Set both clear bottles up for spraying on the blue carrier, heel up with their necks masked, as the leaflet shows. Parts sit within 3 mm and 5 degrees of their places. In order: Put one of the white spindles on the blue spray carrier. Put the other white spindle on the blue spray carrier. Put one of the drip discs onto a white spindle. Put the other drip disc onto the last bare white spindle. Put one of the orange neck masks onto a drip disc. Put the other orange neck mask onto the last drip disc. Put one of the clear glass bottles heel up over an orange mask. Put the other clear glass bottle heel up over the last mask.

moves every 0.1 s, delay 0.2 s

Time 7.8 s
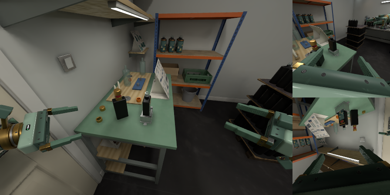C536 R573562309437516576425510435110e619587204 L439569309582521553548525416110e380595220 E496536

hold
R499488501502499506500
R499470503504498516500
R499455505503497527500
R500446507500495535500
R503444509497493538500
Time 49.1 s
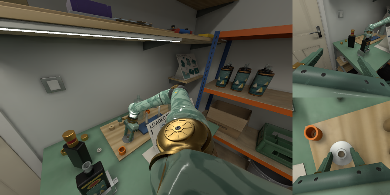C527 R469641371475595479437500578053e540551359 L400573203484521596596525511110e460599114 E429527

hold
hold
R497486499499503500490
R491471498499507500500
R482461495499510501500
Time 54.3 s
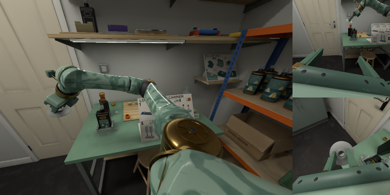C527 R400562344432570523519487597031e501544360 L400573203484521596596525511110e459599115 E429527

B497488498
B495482497
B493476497
B492472496
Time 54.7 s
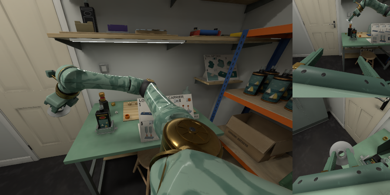C527 R400563345433570523519487597031e502544359 L401573203484521596596525511110e460599115 E429527

B491467496
B489462495
B488459495
B487455494
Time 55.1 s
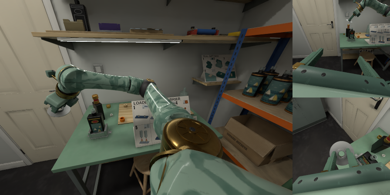C527 R400562344432570523519487597031e501544359 L400573203484521596596525511110e460599114 E429527

B486453494
B485451494
B484449494
B485449493
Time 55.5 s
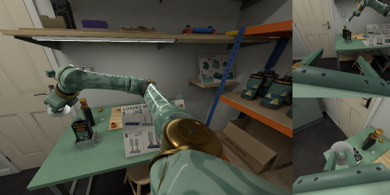C527 R400563344432570523519487597031e501544359 L400573203484521596596525511110e460599114 E429527

B485448493
B485450494
B485450494
B486453494
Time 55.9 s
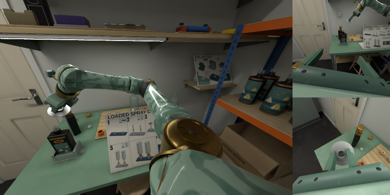C527 R400563344432570523519487597031e501544359 L400573203484521596596525511110e460599114 E429527

B486455494
B487458495
B489462495
B490467495
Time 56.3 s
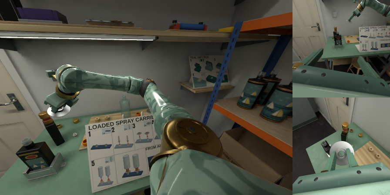C527 R400563344432570522519487597031e501544359 L400573203484521596596525511110e460599114 E429527

B491472496
B493476497
B495481498
B496488499
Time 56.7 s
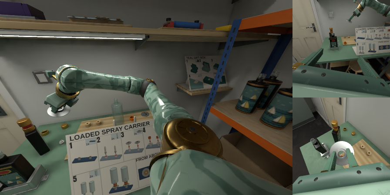C527 R400563344432570522519487597031e501544359 L400573203484521596596525511110e460599114 E429527

B498493499
hold
hold
hold
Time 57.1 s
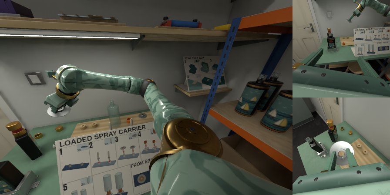C527 R400563344432570522519487597031e501544359 L400573203484521596596525511110e460599114 E429527

hold
hold
E508501
E530503
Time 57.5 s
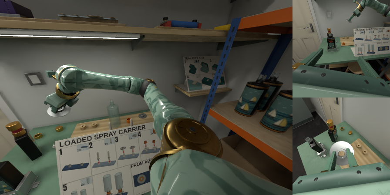C527 R400562344432570523519487597031e501544359 L400573203484521596596525511110e460599114 E429527

E555506
E568507
E558506
hold
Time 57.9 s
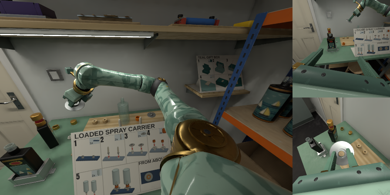C528 R418562357436570532532487594031e520543358 L398573217497521598597525497110e445599121 E437528

hold
hold
hold
hold
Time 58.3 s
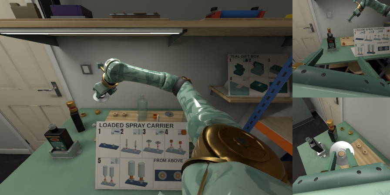C529 R439562368442570541547487587031e540543353 L398572234513521597595525482110e428598131 E446529

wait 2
R513496505499502501500
R527494510497504501500
R539499514496505499500
R545507516495505496500
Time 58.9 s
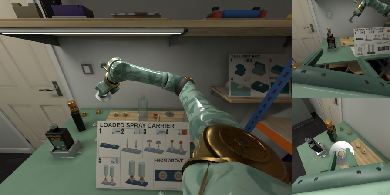C529 R444561370442570542549488586031e543543352 L398572234513521597595525482110e429598131 E446529

R545518516493506494500
R543527515492507494500
R540534513491508493500
R537537511491508492500
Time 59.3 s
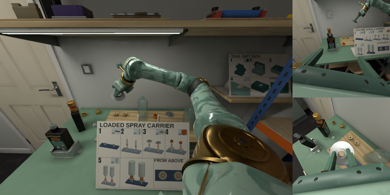C529 R462566377450577540555493583031e557544350 L398572234513521597595525482110e428598131 E446529

R535540510490509492500
R533541509490509493500
R529540508490509493500
R525536506491508493500
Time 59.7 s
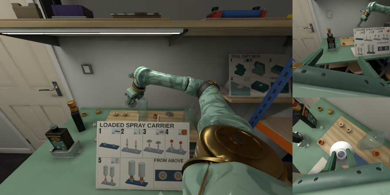C529 R478583381463587534565498576031e567546347 L398572234513521597595525482110e428598131 E446529

R518529504493506494500
R511522502495505495500
R505512501
hold
